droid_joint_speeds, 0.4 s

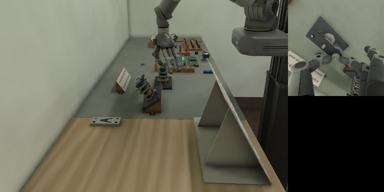R joints -43 66 -70 120 57 72 136, 506 -99 124, 0 0 -100, -69 72 0, 18, tips 0 -23 159, 30 95 176, 0 18 160, -30 95 177. Torso joints 868. Base. Camera 411 1360 552, 13 -91 -38, -99 -13 -3

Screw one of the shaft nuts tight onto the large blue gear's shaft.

[0.08, -0.18, 0.13, -0.01, -0.09, -0.20, -0.96, 0.84, 0.000, -0.043, 0.020, 0.000, 0.000, 0.000, 0.000, 0.059, 0.028, 0.000, 0.000, 0.000, -0.002, 0.000, 0.000, 0.000]
